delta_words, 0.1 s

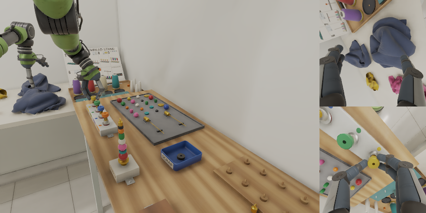R -317 340 885, 0 100 0, -97 0 24, 19, tips 0 -19 144, 12 18 146, -12 18 146. L -646 271 1029, -5 83 56, -10 55 -83, 126, tips 0 75 145, 12 -74 147, -12 -74 147. Base. Camera 419, 0 40 92, 100 -1 0

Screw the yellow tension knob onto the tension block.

R left 1 near 1 tipaway 0 open 2t500498500i500502500m500502500 L right 0 B500500500
